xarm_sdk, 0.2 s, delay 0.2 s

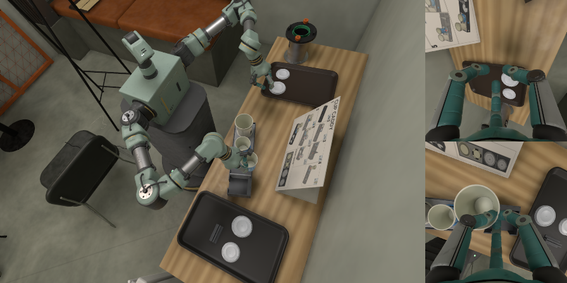R 549 -165 181, 45 15 -88, -4 -98 -19, 0, tips 0 -7 146, 5 4 146, -6 4 146. L 485 268 208, 41 0 -91, -79 -50 -35, 28, tips 0 22 146, 19 -11 146, -19 -11 146. Base. Camera 706 -468 1130, -32 33 -89, 88 45 -15
right.set_servo_cartesian([549.4, -164.6, 181.2, -167.8, -25.7, -7.7])
right.set_gripper_position(0)
right.move_thumb(0.0, -6.6, 146.2)
right.move_index(5.3, 4.0, 145.5)
right.move_middle(-6.0, 4.3, 146.0)
left.set_servo_cartesian([485.4, 268.3, 208.5, -159.0, -11.7, -62.2])
left.set_gripper_position(168)
left.move_thumb(0.0, 21.8, 146.5)
left.move_index(18.9, -11.0, 146.3)
left.move_middle(-19.4, -11.5, 146.5)
base.move(0.0, 0.0, 0.0)

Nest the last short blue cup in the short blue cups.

right.set_servo_cartesian([496.4, -85.6, 200.1, -167.7, -25.4, 2.5])
right.set_gripper_position(11)
right.move_thumb(0.0, 6.3, 138.8)
right.move_index(-8.9, -4.7, 135.3)
right.move_middle(8.3, -5.1, 136.1)
left.set_servo_cartesian([485.3, 268.7, 208.4, -159.0, -11.7, -62.2])
left.set_gripper_position(167)
left.move_thumb(0.0, 21.9, 146.5)
left.move_index(19.1, -11.0, 146.2)
left.move_middle(-19.5, -11.4, 146.4)
base.move(0.0, -0.2, 0.0)
